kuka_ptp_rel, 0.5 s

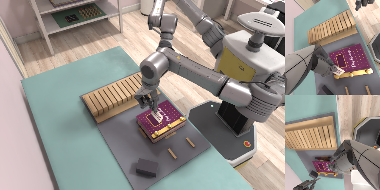R joints 125 91 -109 127 -65 39 3, 506 -141 157, 62 76 -18, -11 -13 -98, 0, tips 17 39 134, 17 63 135, 7 47 80, -11 43 71. L joints 114 43 -84 82 117 -87 -2, 642 72 147, -18 47 -86, -38 77 50, 0, tips 18 -47 133, 18 -56 136, 7 -48 68, -12 -47 60. Torso joints 421. Base. Camera 935 540 853, -30 -59 -75, -89 45 1

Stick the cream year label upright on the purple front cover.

R: PTP_REL {A1 0.04, A2 -0.03, A3 0.05, A4 -0.10, A5 0.14, A6 0.10, A7 -0.07}
L: PTP_REL {A1 -2.05, A2 1.15, A3 2.60, A4 10.37, A5 -4.30, A6 4.93, A7 -13.29}
L: GRIP(0.2)
L: SET_index({index_x 1.0, index_y 0.8, index_z -0.9})
SET_torso({t1 -0.9})
